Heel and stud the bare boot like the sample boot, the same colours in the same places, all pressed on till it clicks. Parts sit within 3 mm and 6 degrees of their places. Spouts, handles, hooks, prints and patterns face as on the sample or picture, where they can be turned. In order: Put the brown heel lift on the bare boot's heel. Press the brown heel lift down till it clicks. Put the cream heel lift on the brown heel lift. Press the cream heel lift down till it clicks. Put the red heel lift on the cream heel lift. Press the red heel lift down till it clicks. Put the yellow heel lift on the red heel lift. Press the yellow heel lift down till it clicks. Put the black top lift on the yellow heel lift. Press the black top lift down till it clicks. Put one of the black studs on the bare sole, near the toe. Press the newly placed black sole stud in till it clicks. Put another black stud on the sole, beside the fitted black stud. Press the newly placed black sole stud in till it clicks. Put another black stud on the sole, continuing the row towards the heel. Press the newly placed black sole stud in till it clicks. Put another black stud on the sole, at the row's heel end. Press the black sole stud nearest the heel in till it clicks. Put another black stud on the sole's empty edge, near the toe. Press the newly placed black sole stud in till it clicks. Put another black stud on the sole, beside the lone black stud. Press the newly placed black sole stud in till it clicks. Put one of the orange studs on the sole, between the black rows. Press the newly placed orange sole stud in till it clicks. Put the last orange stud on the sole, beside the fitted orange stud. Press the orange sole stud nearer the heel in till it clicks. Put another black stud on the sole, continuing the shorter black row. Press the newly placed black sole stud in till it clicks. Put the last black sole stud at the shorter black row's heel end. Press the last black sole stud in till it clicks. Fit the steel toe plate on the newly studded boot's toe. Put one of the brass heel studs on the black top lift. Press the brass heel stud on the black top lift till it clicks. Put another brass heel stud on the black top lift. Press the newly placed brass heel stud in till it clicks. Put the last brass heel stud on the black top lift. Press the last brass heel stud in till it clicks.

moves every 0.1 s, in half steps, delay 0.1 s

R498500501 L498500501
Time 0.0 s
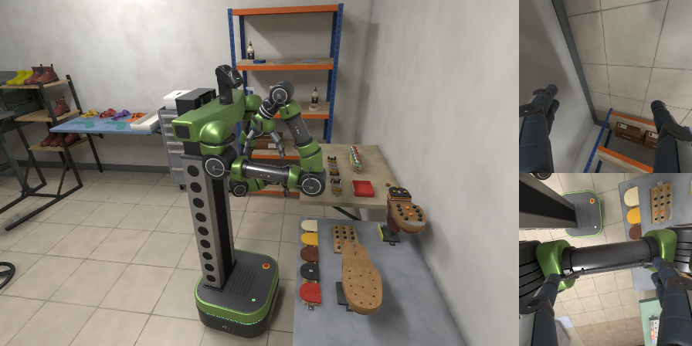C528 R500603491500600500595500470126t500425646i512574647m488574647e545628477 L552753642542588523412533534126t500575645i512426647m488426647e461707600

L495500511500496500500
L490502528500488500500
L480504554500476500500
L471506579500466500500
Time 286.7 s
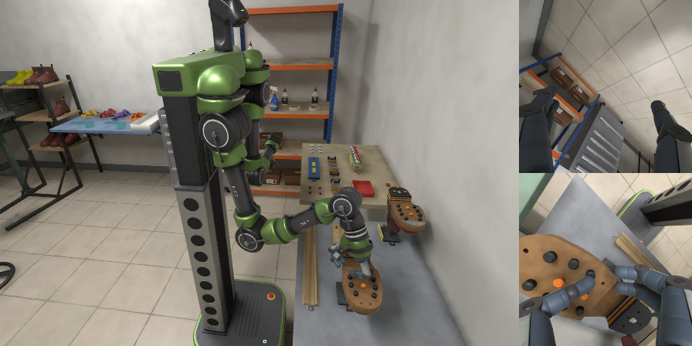C528 R558662398487598517441479578024t500479629i512520630m488520631e489652431 L506698632506588548421533449126t500575645i512426647m488426647e486652534

R497514499
R499522498
R501530497502500499500
R500538496t500498502
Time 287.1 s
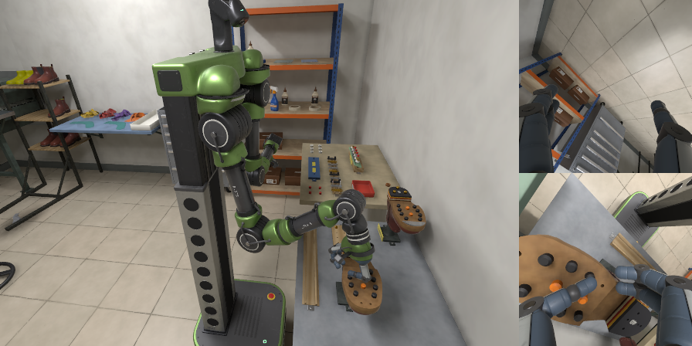C528 R558664398486597518441477578020t500482626i512520630m488520631e489652431 L506698632506588548421533449126t500575645i512426647m488426647e486652534

R500542496t500496504
R499540498t500493506
Rt500489509
Rt500486512
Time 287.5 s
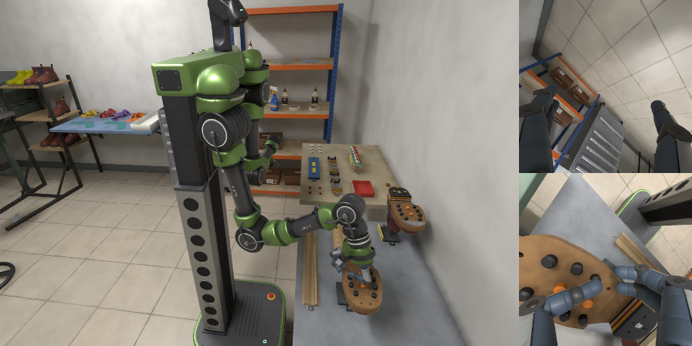C528 R559666396487598518441478578014t500488621i512520630m488520631e489652431 L506698632507588547421533449126t500575645i512426647m488426647e486652534

Rt500483514
Rt500481515
Rt500478515
R493520508t500477515
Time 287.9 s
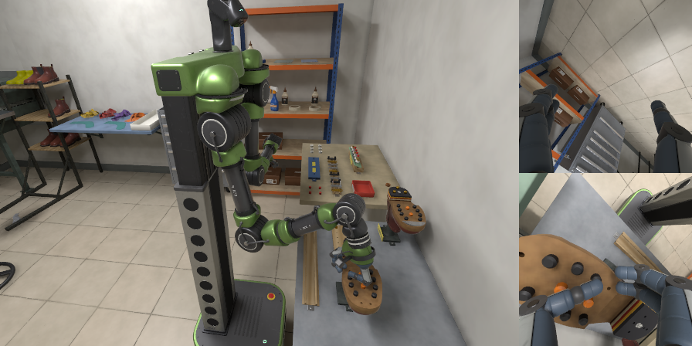C528 R559666397488598518441479578015t500488622i512520630m488520631e489652431 L506699632507588547421533449126t500575645i512426647m488426647e486652534

R490502511t500476515
R490488511497498499500t500476514
R492484511484498490500t500477511
R495480509480500485500t500496503m500499500
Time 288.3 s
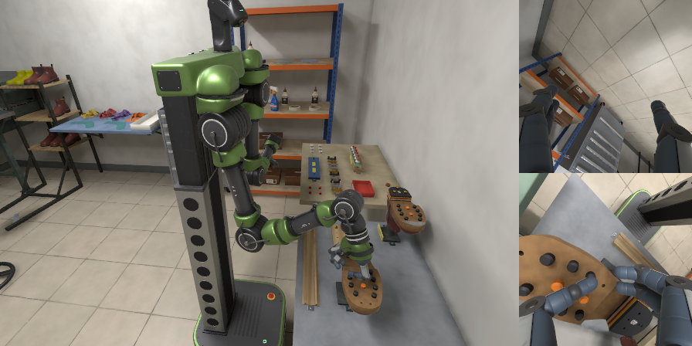C528 R558663398489598515440481578025t500478632i512520630m488520631e488652432 L506698632506588547421533449126t500575645i512426647m488426647e486653534

R502472508t500505497i500498499m500498499
R516470524493502494500t500511494
R535470550496502497500i500498500
R556480580497504499500t500502500i500498501m500498501
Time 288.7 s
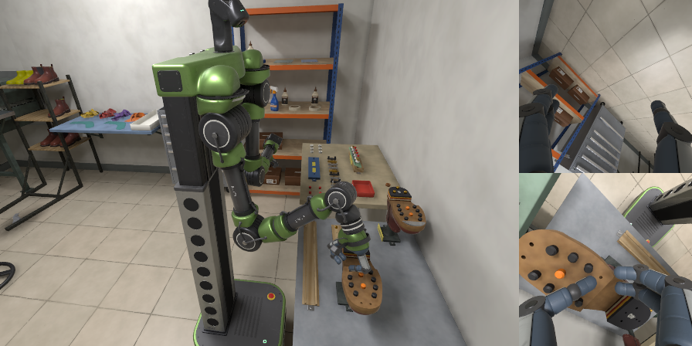C528 R560658402494600508440490580019t500482629i512518630m488518630e487652434 L506698632506588548421533449126t500575645i512426647m488426647e486652534

R569488600497504499500t500501500i500500501m500500501
R576494610497506499500t500502500i500499500m500499500
R578496613t500501500
R579500615498506496500t500499500i500499500m500499500
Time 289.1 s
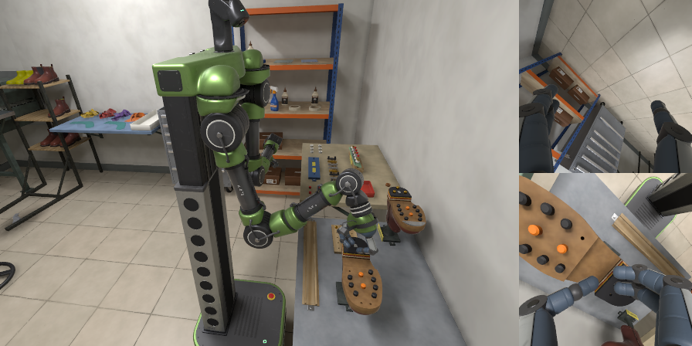C528 R573657418494600506443492581017t500484629i512518630m488517630e496650436 L506698632506588548421533449126t500575645i512426647m488426647e486652534

R577504616498506496500
R573514616498506496500t500499501
R566528617
R557546615499504498500
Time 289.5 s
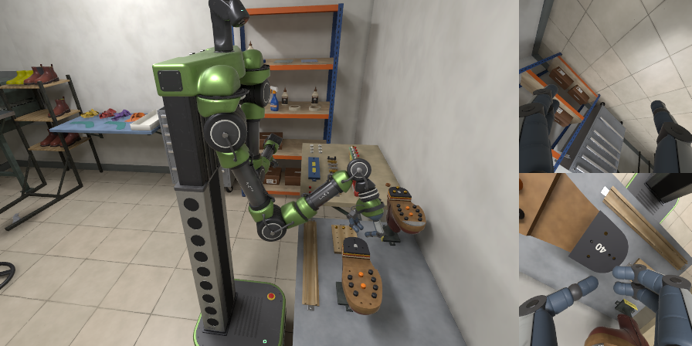C528 R585659438496600505445494583018t500482630i512517630m488517630e505648442 L506698632506588548421533449126t500575645i512426647m488426647e486652534

R543566610498506496500
R530582601498506496500
R515598592498506496500
R505608584498504496500
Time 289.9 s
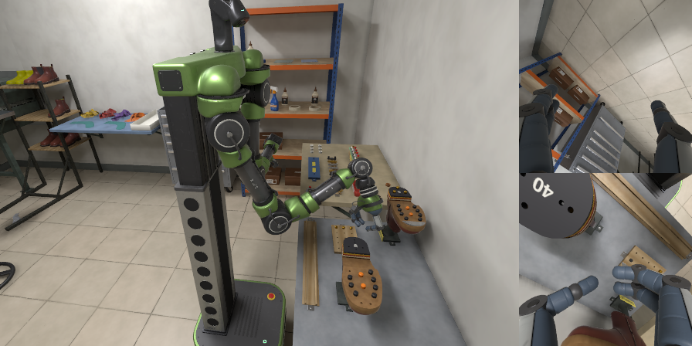C528 R592671455497600504448495585017t500482630i512517630m488517630e507647448 L506698632506588547421533449126t500575645i512426647m488426647e486652534

R498614580498506496500
R497616577
R496616575499506498500
R495616573497506499500
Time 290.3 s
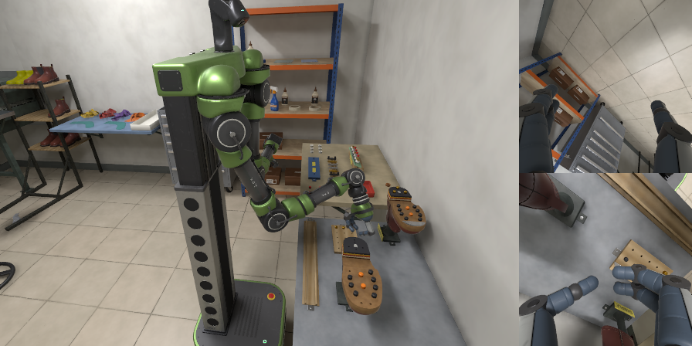C528 R592691469498600502450497587017t500482630i512517630m488517630e505647451 L506698632506588547421533449126t500575645i512426647m488426647e486652534

R495614573496506497500
R495608569
R496600562498504496500
R496588548
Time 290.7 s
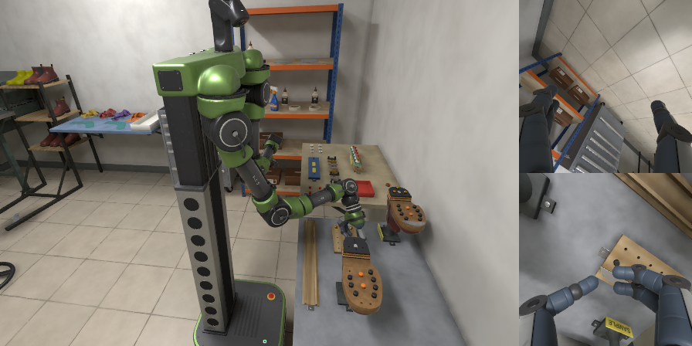C528 R592707479499600500452499588017t500482630i512517630m488517630e506646455 L506698632506588547421533449126t500575645i512426647m488426647e486652534

R497574535501504497500
R497558521
R498544510
R496528502
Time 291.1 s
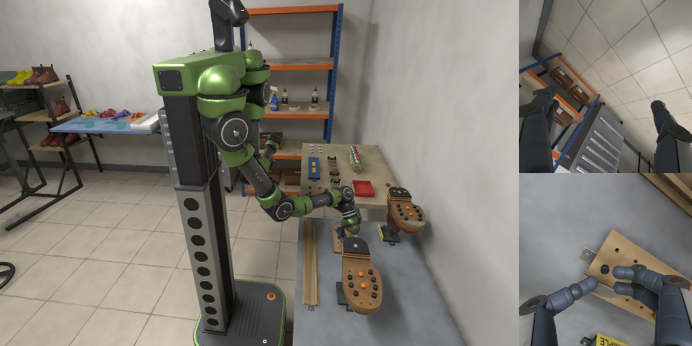C528 R592720485500600500454500589017t500482630i512517630m488517630e511643460 L506698632506588547421533449126t500575645i512426647m488426647e486652534

R497514499500500500500
hold
hold
hold
hold
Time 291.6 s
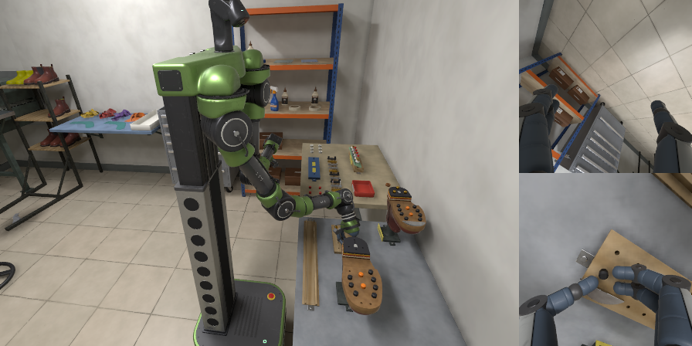C528 R592722485500600500454500589017t500482630i512517630m488517630e511642460 L506698632506588547421533449126t500575645i512426647m488426647e486652534

hold
R499498498
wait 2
R501506493
R502512490
R502516490
R499518494t500505499i500496500m500496500
R498516496i500495500m500495500
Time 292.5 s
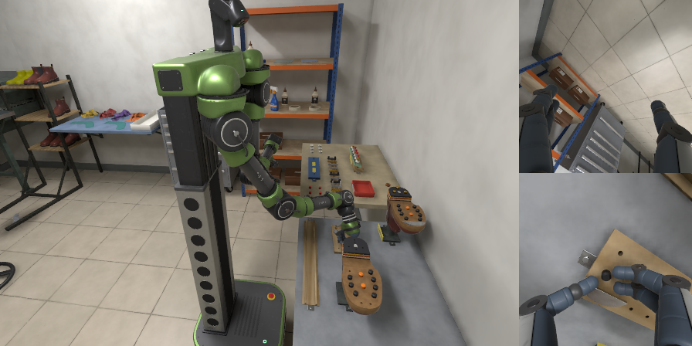C528 R592724484500600500454500589017t500482630i512517630m488517630e512642460 L506698632506588547421533449126t500575645i512426647m488426647e486652534

R497514499t500505500m500495500
Rt500505500i500495500m500495500
R497504499t500504501i500495500m500495500
Rt500499501i500498500m500495500
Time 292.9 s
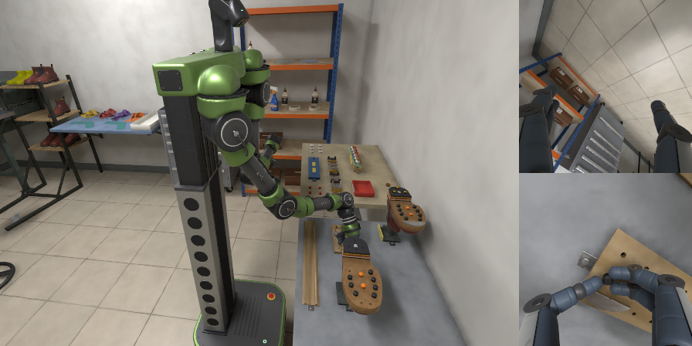C528 R592726484500600500454500589006t500489629i512512631m488511631e513641461 L506698632506588547421533449126t500575645i512426647m488426647e486652534

Ri500501500m500495500
Rm500494499
Rt500502500i500498499m500499499
Rt500503499i500497499m500499498
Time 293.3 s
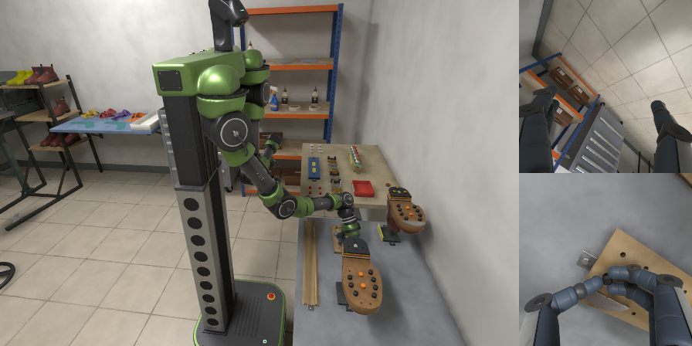C528 R592726484500600500454500589005t500488629i512512631m488508631e513641461 L506698632506588547421533449126t500575645i512426647m488426647e486652534

hold
hold
Rt500502500
R497500499
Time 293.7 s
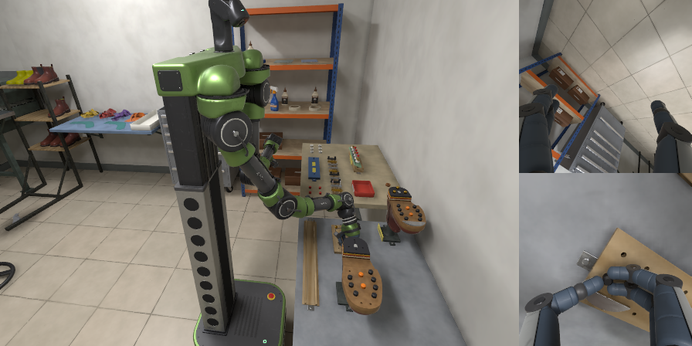C528 R592726484500600500454500589004t500489628i512511631m488509630e513641461 L506698632506588547421533449126t500575645i512426647m488426647e486652534

R496492497
R496488497
R496484497
R496484502
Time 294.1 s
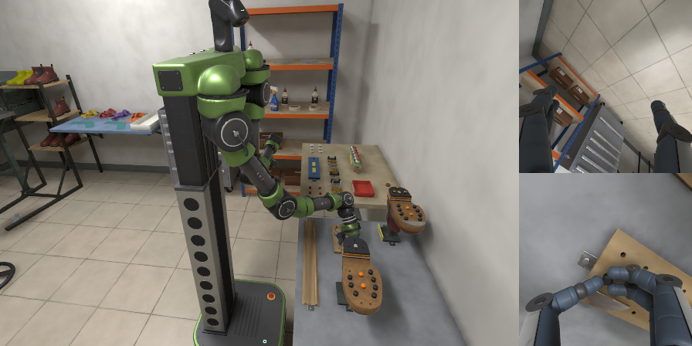C528 R592725484500600500454500589004t500489629i512511631m488509630e512642460 L506698632506588547421533449126t500575645i512426647m488426647e486652534

R493490508
R492496511
R494504507
R497508504t500501499i500499499m500499500
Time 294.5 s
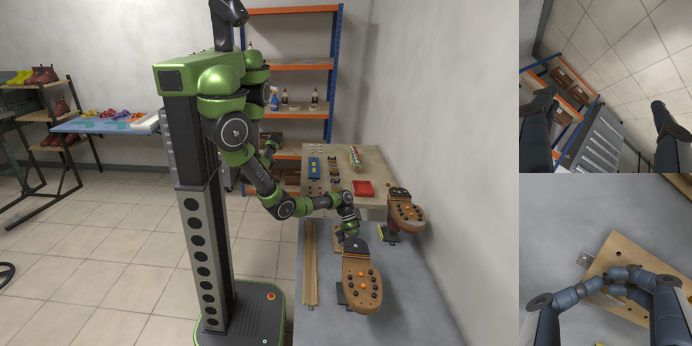C528 R591724485500600500454500589004t500489629i512511631m488509630e512642461 L506698632506588547421533449126t500575645i512426647m488426647e486652534

R498508501t500500499i500499500m500499500
Rt500498500i500502500m500502500
hold
R496502497t500500501i500499500m500496500
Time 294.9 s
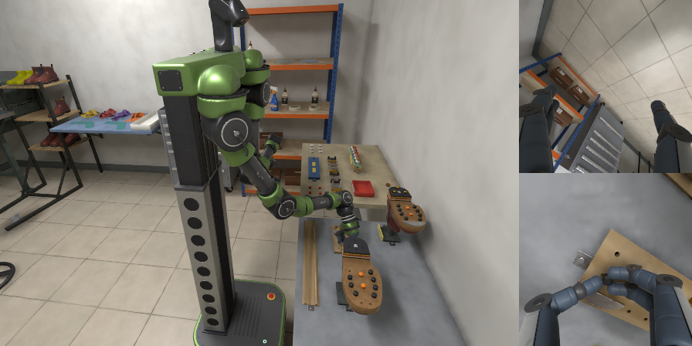C528 R592725486500600500454500589006t500487629i512512631m488510630e512642461 L506698632506588547421533449126t500575645i512426647m488426647e486652534

Rt500501500m500498500
Rt500502499i500497499
hold
hold
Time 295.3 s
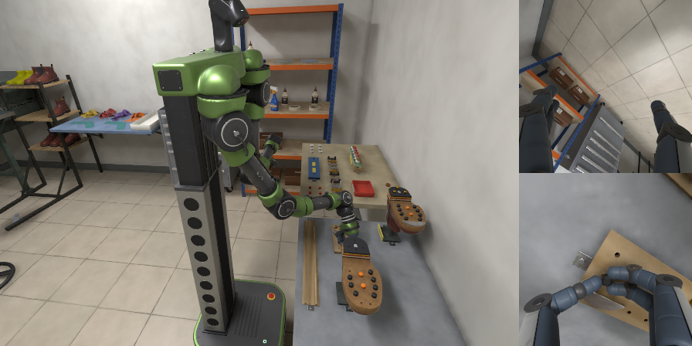C528 R591725486500600500454500589005t500488629i512511631m488508630e512642461 L506698632506588547421533449126t500575645i512426647m488426647e486652534

Rt500502499m500499499
R499496498
R499482498
R496464497
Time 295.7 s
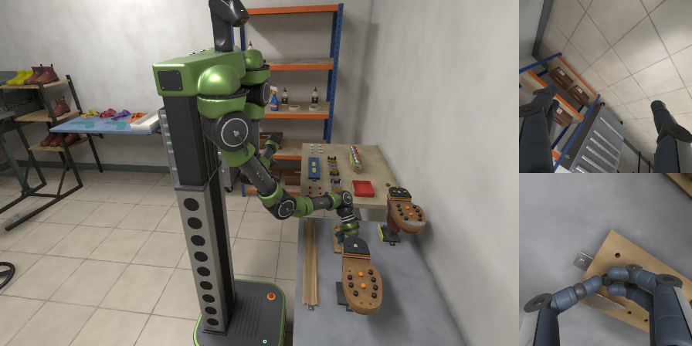C528 R591725485500600500454500589005t500488629i512511630m488508630e512642461 L506698632506588547421533449126t500575645i512426647m488426647e486652534

R488438488
R476416478
R463396464
R455384457
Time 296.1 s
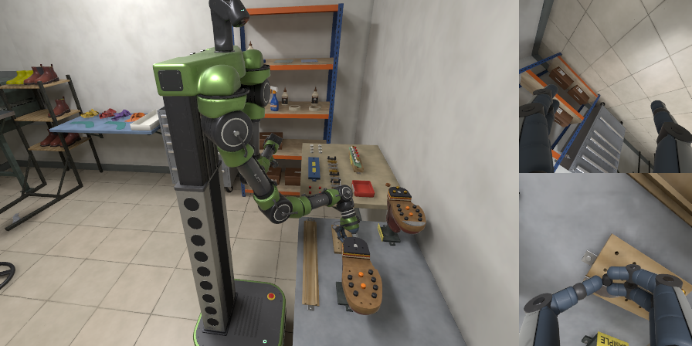C528 R589713483500600500454500589004t500488629i512511630m488508630e505646457 L506698632506588547421533449126t500575645i512426647m488426647e486652534

R451380452
R450378451i500498499
R449380449
R449380449
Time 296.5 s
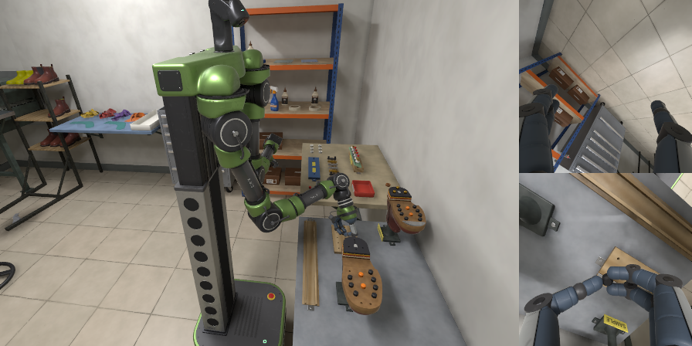C528 R581693475500600500454500589004t500488629i512511630m488508630e497649451 L506698632506588547421533449126t500575645i512426647m488426647e486652534

R448380447
R448382443
R450388433
R453398418499500498500
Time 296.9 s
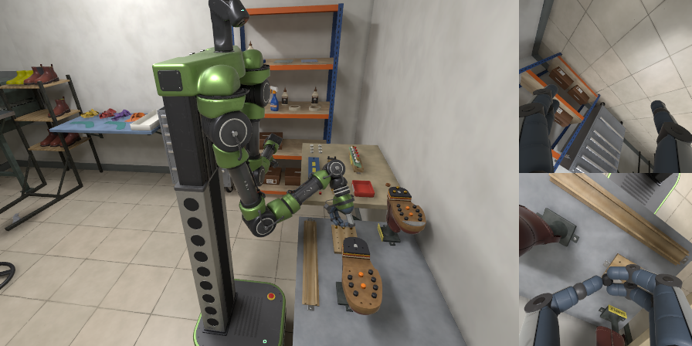C528 R573673466500600500454500589004t500488629i512511630m488508630e492651448 L506698632506588547421533449126t500575645i512426647m488426647e486652534

R460414402500500500500
R464432387
R472452376
R477470367
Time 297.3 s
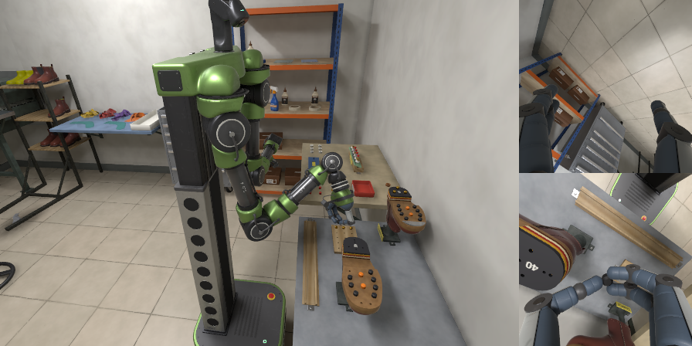C528 R567661449501600501454499589004t500488629i512510630m488508630e489652443 L506698632506588547421533449126t500575645i512426647m488426647e486652534

R482486365
R486494363
R484498364
R486500367
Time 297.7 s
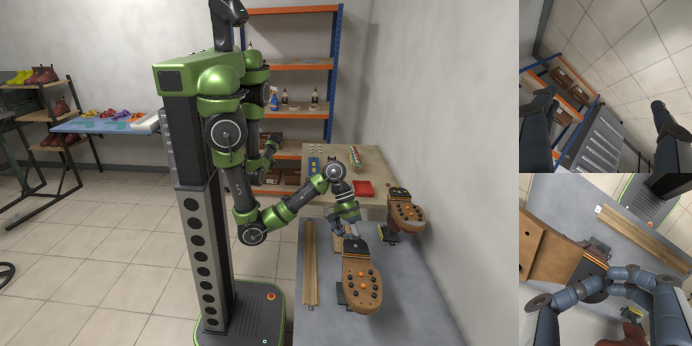C528 R565659426500600501454499589004t500488629i512510630m488508630e486653439 L506698632506588547421533449126t500575645i512426647m488426647e486652534

R486502378
R489504392
R491508411
R493512430m500499500
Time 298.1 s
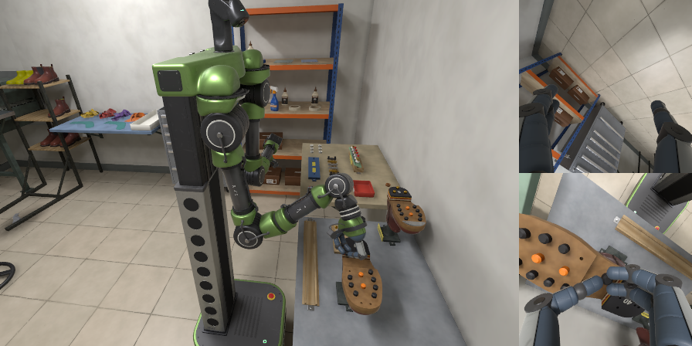C528 R563660407500600501454499589004t500488629i512510630m488508630e485653436 L506698632506588548421533449126t500575645i512426647m488426647e486652534

R495518456
R496520478t500501500
R497516493
R497510499
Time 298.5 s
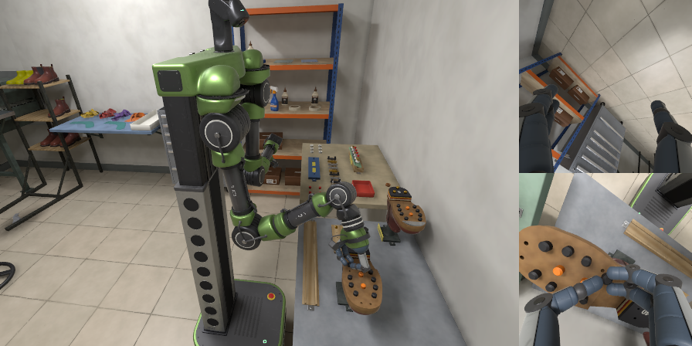C528 R563663402500600501454499589004t500488629i512510630m488508630e484653436 L506698632506588548421533449126t500575645i512426647m488426647e486652534

hold
hold
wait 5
R496500502
hold
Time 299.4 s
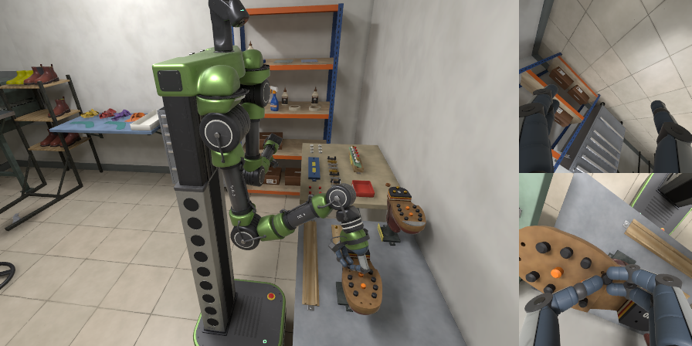C528 R563664402500600500454500589004t500488629i512510630m488508630e483653436 L506698632506588548421533449126t500575645i512426647m488426647e486652534

hold
hold
R496500495
R496502491
R496506491
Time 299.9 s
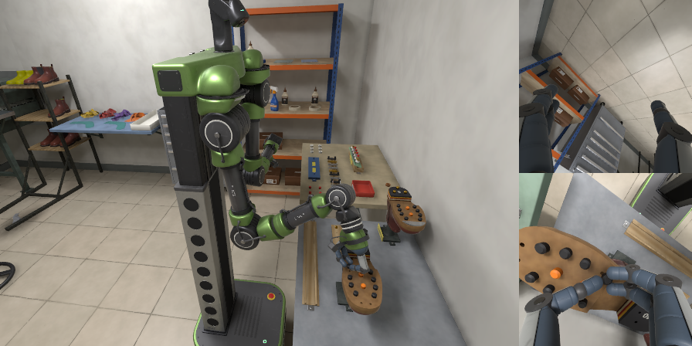C528 R563664401500600500454500589004t500488629i512510630m488508630e483653436 L506698632506588548421533449126t500575645i512426647m488426647e486652534

R497508495498500501500
R497508499
R498506501
R498508501
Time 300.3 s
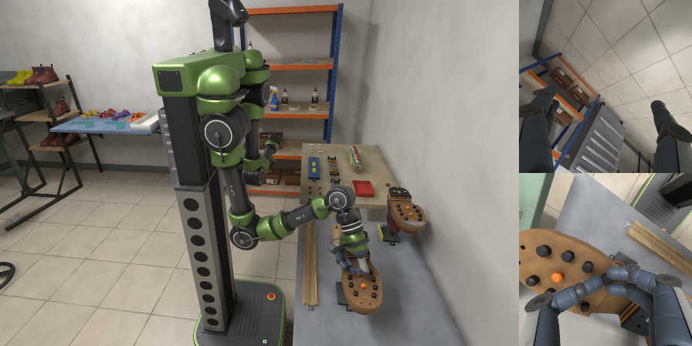C528 R562666401500600500454500589004t500488629i512510630m488508630e482653436 L506698632506588548421533449126t500575645i512426647m488426647e486652534

R498510501
hold
R496508500
hold
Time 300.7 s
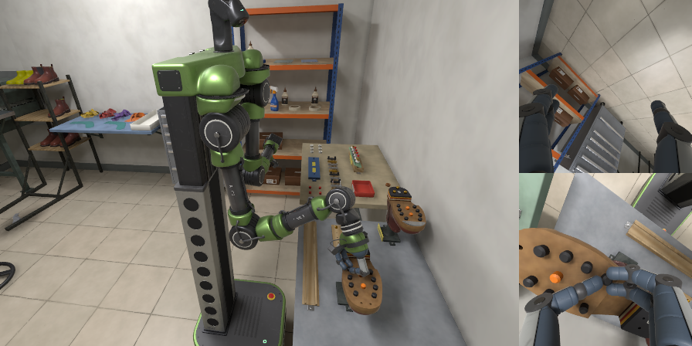C528 R563666401500600499454501589003t500488629i512510630m488507630e482653436 L506698632506588547421533449126t500575645i512426647m488426647e486652534

hold
R499502498
R502498499
R501496502
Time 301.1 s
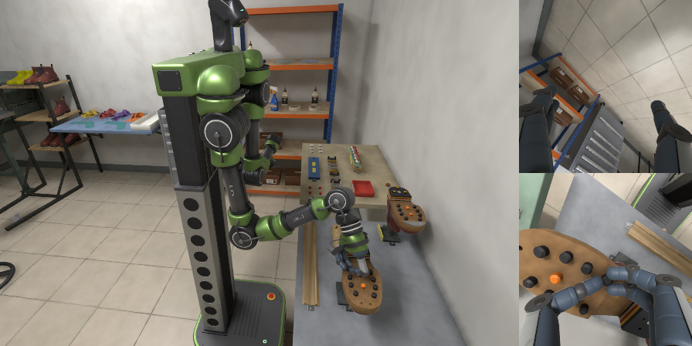C528 R562666401500600499454501589003t500489629i512510630m488508630e482653436 L506698632506588548421533449126t500575645i512426647m488426647e486652534

R500498504
R495498504
R492498502
R490498498
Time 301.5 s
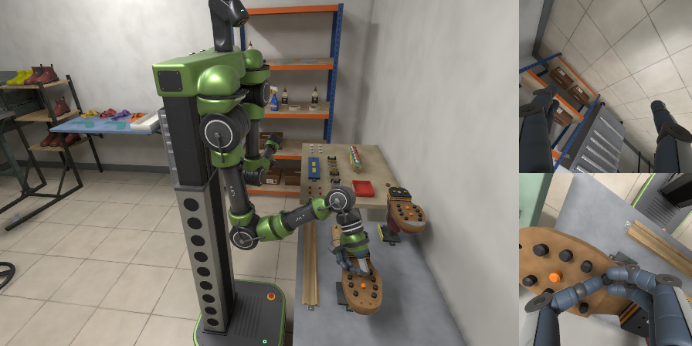C528 R563666401500600500454500589004t500488629i512510630m488508630e482653436 L506698632506588548421533449126t500575645i512426647m488426647e486652534

R491500495
R497500495
R500500496
R502504499
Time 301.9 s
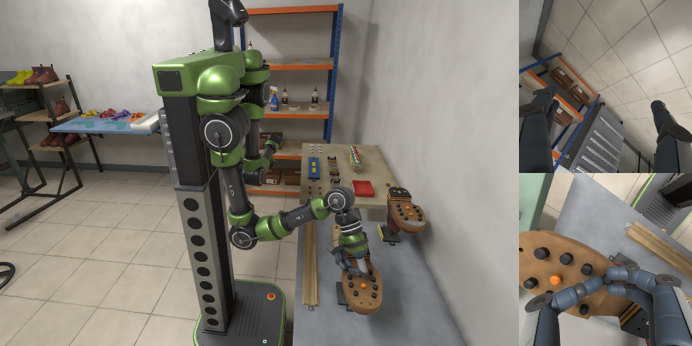C528 R562666400500600500454500589003t500488629i512510630m488508630e482653436 L506698632506588548421533449126t500575645i512426647m488426647e486652534

R501506502
R499506503
Rt500502499i500500501m500499499
hold
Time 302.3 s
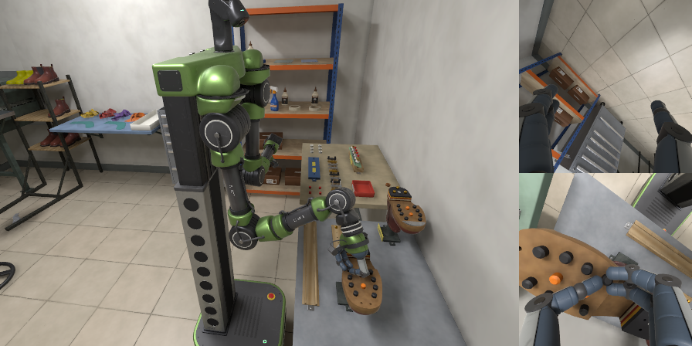C528 R563667401500600500454500589003t500488629i512510630m488507630e482653436 L506698632506588548421533449126t500575645i512426647m488426647e486652534

hold
Rt500501500
R498504501t500500501i500499499m500500501
Rt500498500i500501499m500502500
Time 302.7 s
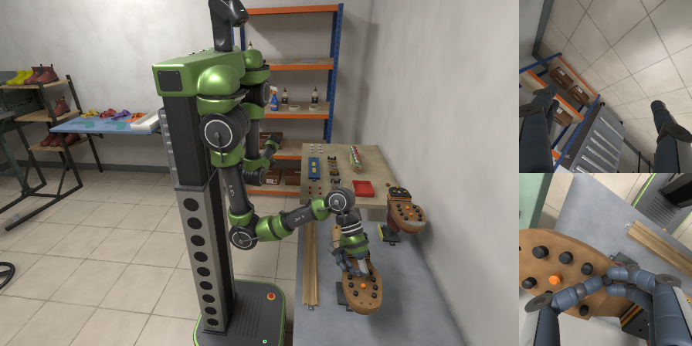C528 R563667401500600500454500589004t500488629i512510631m488507630e482653436 L506698632506588548421533449126t500575645i512426647m488426647e486652534

R496502502t500497500i500503499m500504500
Rt500495500i500504500m500505500
R497498499t500494500i500506500m500508500
R497496499t500494501i500504501m500506501
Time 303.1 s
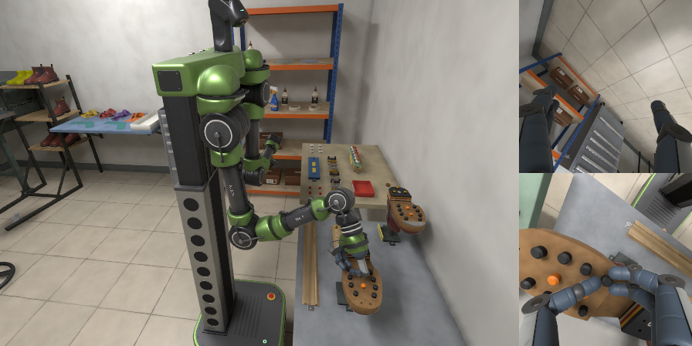C528 R562667401500600499454500589012t500484629i512514630m488512630e481653436 L506698632506588548421533449126t500575645i512426647m488426647e486652534

R497490499503500501500t500493501i500504501m500506501
R497478504509500505500i500504501m500505501
R496466511517500508500t500498500
R490468520527500514500
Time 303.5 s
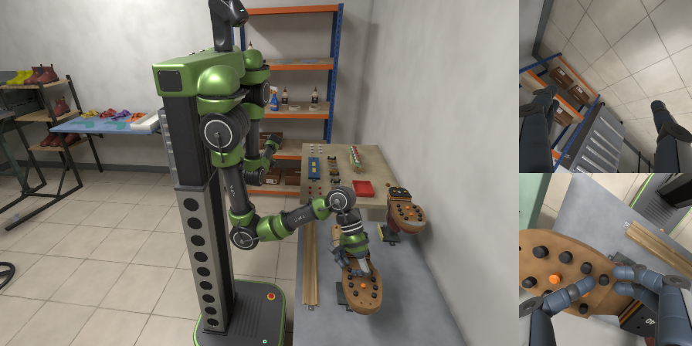C528 R562664401498600504454496589023t500478630i512518631m488519631e484653435 L506698632506588548421533449126t500575645i512426647m488426647e486652534

R486476527532500516500t500501500
R486490522529500515500
R491500513520500510500
R495508504512500506500
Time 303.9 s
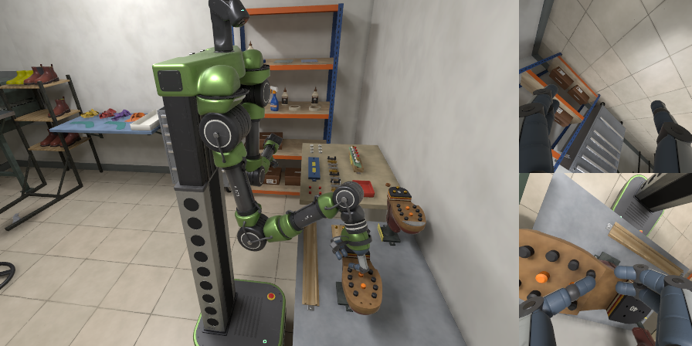C528 R560662405490598519455478587023t500479630i512519631m488519631e490652433 L506698632506588548421533449126t500575645i512426647m488426647e486652534

R498514501
R501522497
R500530496
R501538493
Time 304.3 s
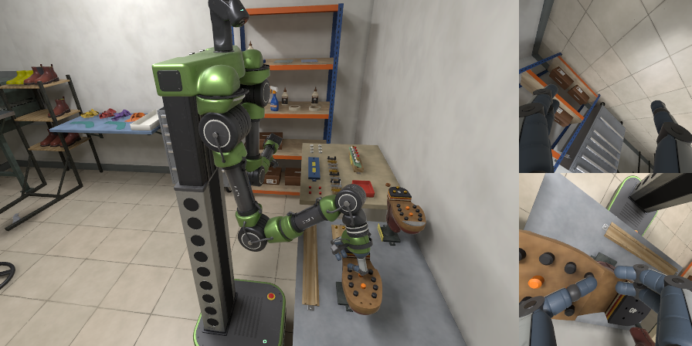C528 R561664405489597521455476586020t500483627i512519631m488519631e490652432 L506698632506588548421533449126t500575645i512426647m488426647e486652534

R500542496t500496503
R499538498t500492506
Rt500489509
Rt500486512
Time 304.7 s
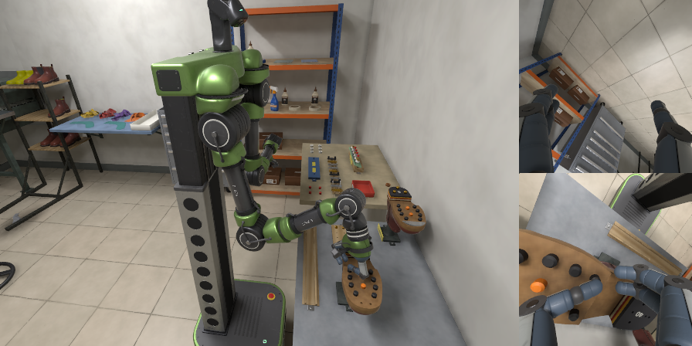C528 R561666404491598520455478587014t500488621i512519631m488519631e489652433 L506698632507588547421533449126t500575645i512426647m488426647e486652534

R495528504t500483513
Rt500481514
Rt500478515
R494518507t500476516
R494500510t500476515
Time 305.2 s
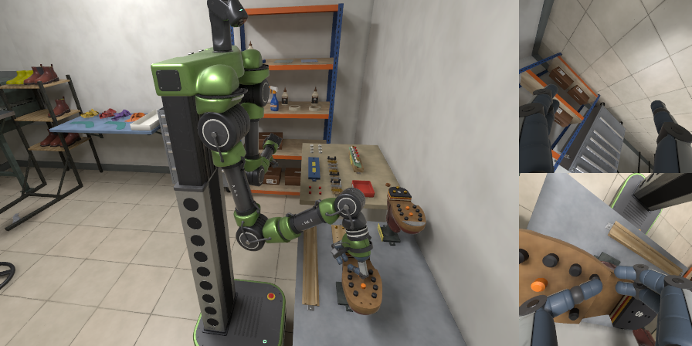C528 R561665404491598520455478587015t500487623i512519631m488519631e489652433 L505699632507588547421533449126t500575645i512426647m488426647e486652534

R492488511496500502500t500476514
R494484510483500492500t500477511
R497480508477498489500t500477507i500503500m500503500
R502472508t500480504
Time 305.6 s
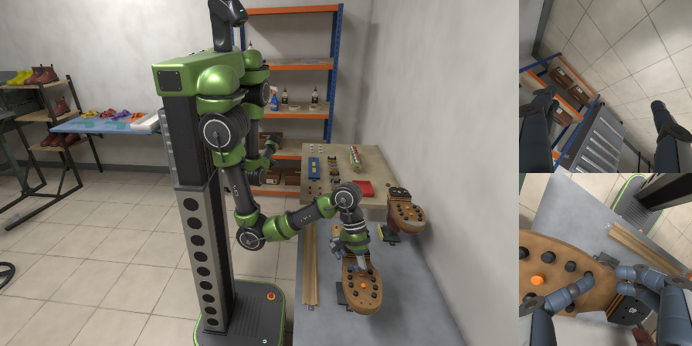C528 R560662406494599513454486588032t500470635i512520631m488520631e487652434 L506698632506588547421533449126t500575645i512426647m488426647e486653534

R511470523491492495500t500491500m500502500
R525472552496486497500t500510495
R538480584499480498500t500516494
R550488605499476498500t500514495
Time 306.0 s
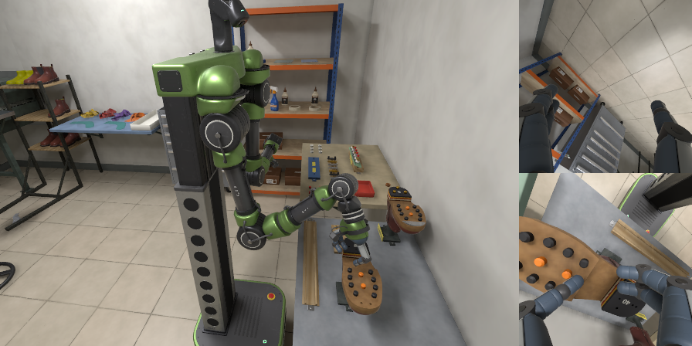C528 R564658413495600508449491585036t500469633i512522631m488522631e490652435 L506698632506588548421533449126t500575645i512426647m488426647e486652534

R556492617499472498500t500508497
R558496623498472496500
R558500623498470496500
R556506622498472496500
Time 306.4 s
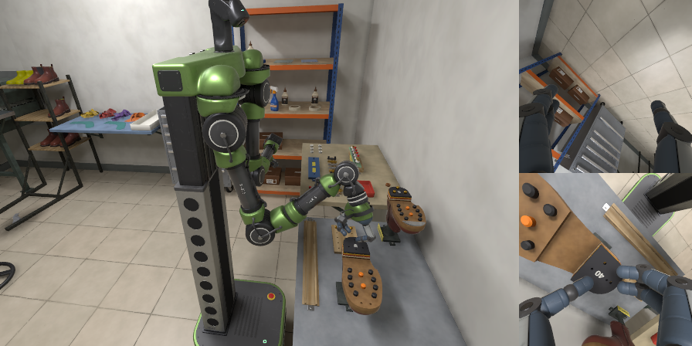C528 R574657432495600506436492576028t500477630i512522631m488522631e495651440 L506698632506588548421533449126t500575645i512426647m488426647e486652534

R557514621500472496500
R556528617500472496500
R553546612500470496500
R550566605501470497500
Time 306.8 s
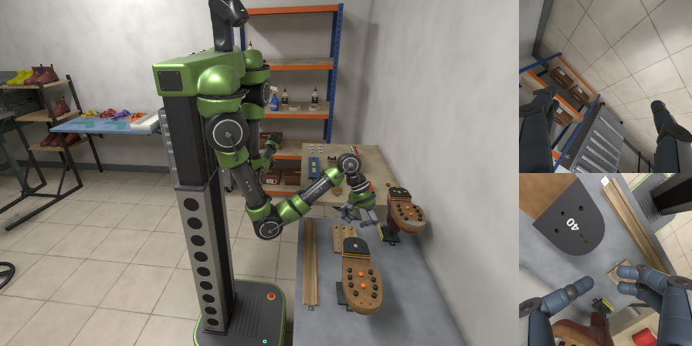C528 R584661452496600504424494565028t500477630i512522631m488522631e500649445 L506698632506588548421533449126t500575645i512426647m488426647e486652534

R545582594501470497500
R539598581500472496500
R532608571498472496500
R528616564498472496500
